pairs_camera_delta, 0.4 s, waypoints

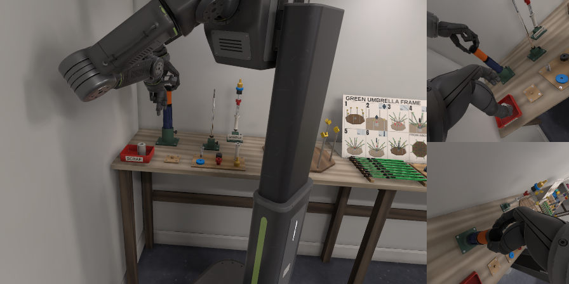R -203 -244 1255, -26 92 30, 87 9 48, 27, tips 13 18 105, 20 58 105, 5 59 105, -9 36 47, -18 35 43. L -197 -121 1057, -6 92 39, -5 39 -92, 60, tips 13 -3 104, 20 -75 105, 6 -75 105, -9 -33 56, -18 -33 50. Base. Camera 545, 6 -92 -39

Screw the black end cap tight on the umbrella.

R: position x=+0 y=+0 z=+0 rotation rx=+0.3 ry=-5.0 rz=-2.3 grip=+4 thumb thumb_x=+0 thumb_y=-3 thumb_z=+0 index index_x=+0 index_y=+1 index_z=+0 middle middle_x=+0 middle_y=+1 middle_z=+0 ring ring_x=+1 ring_y=-2 ring_z=+1 little little_x=+1 little_y=-1 little_z=+0 | L: position x=+0 y=+0 z=-1 rotation rx=+0.2 ry=+0.6 rz=+0.5 grip=+1 thumb thumb_x=+0 thumb_y=+0 thumb_z=+0 index index_x=+0 index_y=+0 index_z=+0 middle middle_x=+0 middle_y=+0 middle_z=+0 ring ring_x=+0 ring_y=+0 ring_z=+0 little little_x=+0 little_y=+0 little_z=+0 | base forward=+1 left=+0 turn_left=+0.0
